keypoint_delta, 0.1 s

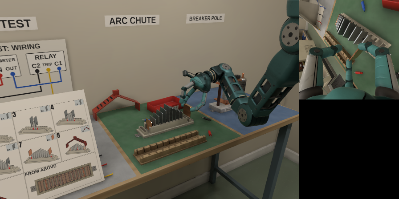R 158 385 886, -60 73 -34, 64 69 35, 51, tips 0 -29 150, 31 18 152, -31 18 152. Base. Camera 1361, 0 38 93, 100 1 0

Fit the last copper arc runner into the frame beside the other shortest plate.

R489507525510511506491490496t500500500i490495497m509494498 B500500500
